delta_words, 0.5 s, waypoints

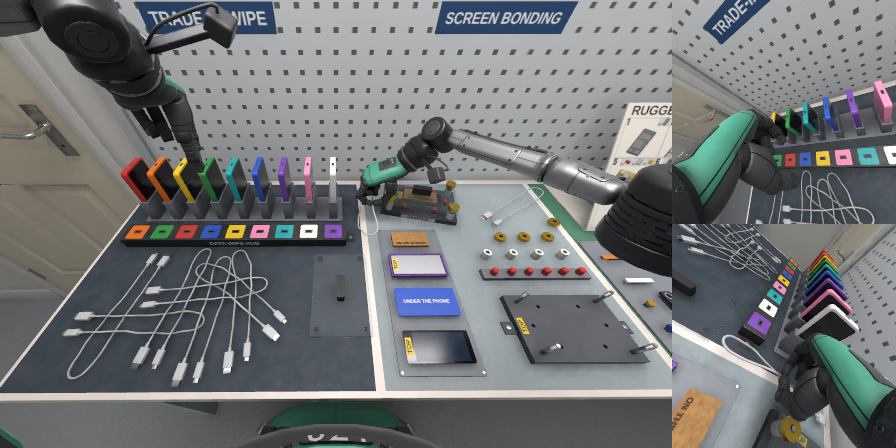R 92 436 456, -7 100 1, -100 -7 6, 0, tips 17 40 107, 19 53 108, 6 45 65, -10 42 57, -22 41 52. L -227 219 351, 0 100 0, 42 0 -91, 29, tips 15 -16 125, 15 -77 125, 6 -43 74, -10 -40 66, -21 -39 60. Base. Head 0 43. Camera 488, 0 74 67, 100 0 0

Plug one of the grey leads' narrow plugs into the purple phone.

R left 2 up 89 away 68 tipaway 2 cw 10 tipleft 12 open 1t501505497i501495497m500499500r500500501l500500500 L right 0 close 13t500493499i500507499m500500500r500500500l500500500 B500500500
